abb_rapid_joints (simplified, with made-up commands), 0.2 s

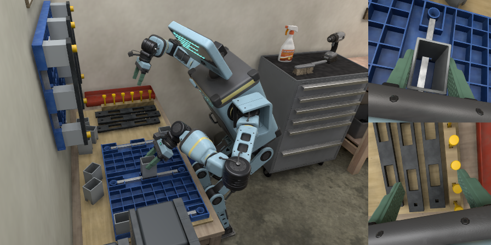R joints 147 76 -90 125 -86 90 44, 456 -351 227, 38 4 -92, 9 -100 -1, 80. L joints 110 59 -81 133 -139 80 76, 534 232 112, 72 -1 -70, -1 -100 0, 46. Torso joints 345. Base. Camera 738 1171 974, -30 -77 -56, -94 33 5
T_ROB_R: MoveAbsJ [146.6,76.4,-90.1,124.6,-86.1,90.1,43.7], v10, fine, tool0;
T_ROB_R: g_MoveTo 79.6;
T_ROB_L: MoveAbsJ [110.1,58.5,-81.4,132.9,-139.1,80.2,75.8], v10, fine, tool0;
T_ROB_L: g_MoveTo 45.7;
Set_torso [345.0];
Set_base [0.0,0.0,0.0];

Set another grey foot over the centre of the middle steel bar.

T_ROB_L: MoveAbsJ [108.5,58.6,-82.0,132.7,-141.2,79.4,76.3], v80, fine, tool0;
T_ROB_L: g_MoveTo 37.9;
Set_base [-0.2,0.1,0.0];
